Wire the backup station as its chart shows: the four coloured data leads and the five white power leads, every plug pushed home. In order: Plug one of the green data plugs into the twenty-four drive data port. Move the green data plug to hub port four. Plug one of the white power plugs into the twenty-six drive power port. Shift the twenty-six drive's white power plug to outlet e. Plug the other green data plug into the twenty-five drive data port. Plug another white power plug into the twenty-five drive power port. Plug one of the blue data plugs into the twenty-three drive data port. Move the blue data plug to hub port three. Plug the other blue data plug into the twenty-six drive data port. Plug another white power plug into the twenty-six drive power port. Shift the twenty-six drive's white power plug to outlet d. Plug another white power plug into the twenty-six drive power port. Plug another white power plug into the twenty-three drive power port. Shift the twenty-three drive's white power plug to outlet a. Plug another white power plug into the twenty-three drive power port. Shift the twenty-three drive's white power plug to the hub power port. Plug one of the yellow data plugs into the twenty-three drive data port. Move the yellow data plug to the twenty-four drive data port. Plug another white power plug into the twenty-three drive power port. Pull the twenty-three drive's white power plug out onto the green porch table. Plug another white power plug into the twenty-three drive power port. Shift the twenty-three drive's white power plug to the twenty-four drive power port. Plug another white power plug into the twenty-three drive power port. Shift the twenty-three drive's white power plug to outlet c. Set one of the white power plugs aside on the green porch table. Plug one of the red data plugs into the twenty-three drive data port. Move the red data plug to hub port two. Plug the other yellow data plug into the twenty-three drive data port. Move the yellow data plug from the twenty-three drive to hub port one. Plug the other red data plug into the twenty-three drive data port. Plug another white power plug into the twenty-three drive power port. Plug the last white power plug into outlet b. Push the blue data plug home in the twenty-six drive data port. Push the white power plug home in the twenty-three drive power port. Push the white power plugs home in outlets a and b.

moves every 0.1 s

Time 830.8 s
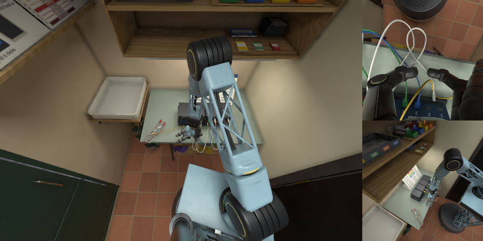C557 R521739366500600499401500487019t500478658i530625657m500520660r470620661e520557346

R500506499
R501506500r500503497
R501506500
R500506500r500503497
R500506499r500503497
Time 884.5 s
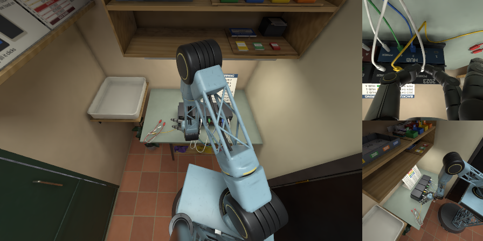C557 R512720391497568573400498498004t500485675i530618663m500513677r470626656e512558344

hold
hold
R500500500
hold
R500499498
R501496493499500500500
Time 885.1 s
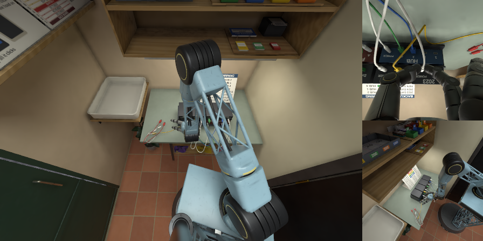C557 R512720389497568573400498498004t500485675i530618663m500513677r470626656e512558344

R502491486497500500500
R505487480496501501500
R509484477496501501500
R521487482495501501500
R533490489494501501500
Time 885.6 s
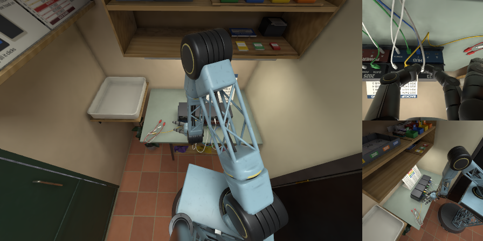C557 R518714380497573568400496500004t500485675i530618663m500513677r470626656e516549339

R542494497493501502500e544483503
R544496500493501501500e547486504
R544497501494501501500e544489503
R543499501495500501500e541493503
R542502500e539497506
